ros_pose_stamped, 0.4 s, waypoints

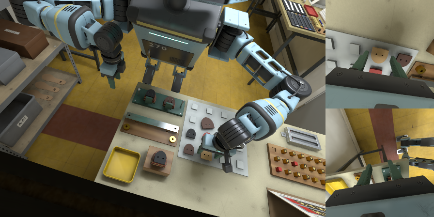R 374 -167 110, 0 0 -100, -100 0 0, 46. L 539 286 32, -1 1 -100, 0 -100 -1, 62. Base. Camera 794 61 650, -55 0 -84, -23 96 15
right_pose: {position: {x: 0.3744, y: -0.1674, z: 0.1103}, orientation: {x: 0.708, y: -0.707, z: 0.000, w: 0.002}}
right_gripper: {position: 0.0456}
left_pose: {position: {x: 0.5392, y: 0.2861, z: 0.0324}, orientation: {x: -1.000, y: 0.000, z: 0.003, w: 0.007}}
left_gripper: {position: 0.0615}
base: {forward: 0.0000, left: 0.0000, turn_left: 0.000}

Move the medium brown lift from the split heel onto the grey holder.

right_pose: {position: {x: 0.3743, y: -0.1675, z: 0.1104}, orientation: {x: 0.708, y: -0.707, z: 0.000, w: 0.002}}
left_pose: {position: {x: 0.5013, y: 0.2456, z: 0.0875}, orientation: {x: -1.000, y: 0.000, z: 0.003, w: 0.007}}
